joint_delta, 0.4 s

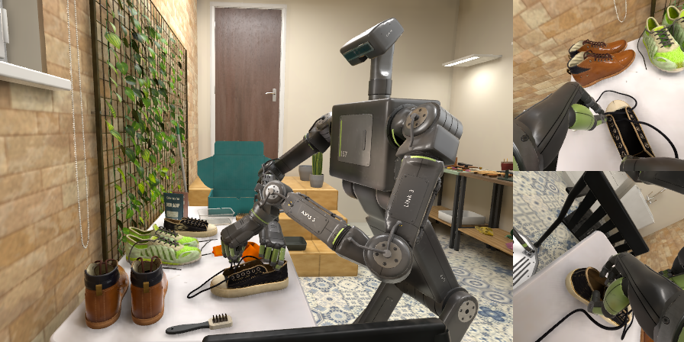R joints 40 41 -77 116 50 -48 -21, 335 -33 55, 18 1 -98, 3 100 1, 17, tips 17 24 106, 17 69 107, 7 43 74, -10 40 66, -22 39 59. L joints 28 16 -49 108 10 -81 59, 458 0 111, -1 -24 -97, -100 0 1, 0, tips 16 -38 126, 16 -53 126, 6 -45 65, -10 -42 58, -22 -41 53. Torso joints 453. Base. Camera 643 811 467, -29 -95 -13, -96 29 2

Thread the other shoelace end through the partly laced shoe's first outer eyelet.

R497497498493496502501499t500500501i499501502m500500500r500500500l500500500 L508531533545534464490501t500489497i502510497m500500500r500500500l501500500 B500500500
